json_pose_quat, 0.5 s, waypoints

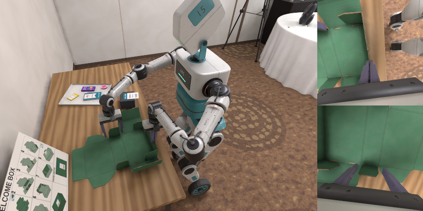R 586 -8 49, 0 0 -100, 100 4 0, 95. L 369 143 64, 7 -1 -100, -100 -5 -7, 3. Base. Camera 559 839 953, -23 -73 -65, -95 31 0
{"right": {"position": [0.586, -0.008, 0.049], "rotation": [0.000, 0.691, 0.723, 0.002], "gripper": 0.095}, "left": {"position": [0.369, 0.143, 0.064], "rotation": [0.020, -0.723, 0.690, -0.027], "gripper": 0.003}, "base": [0.000, 0.000, 0.000]}

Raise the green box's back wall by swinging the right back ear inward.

{"right": {"position": [0.562, -0.014, 0.050], "rotation": [-0.002, 0.691, 0.723, 0.002], "gripper": 0.090}, "left": {"position": [0.365, 0.143, 0.053], "rotation": [0.010, -0.723, 0.691, -0.017], "gripper": 0.000}}
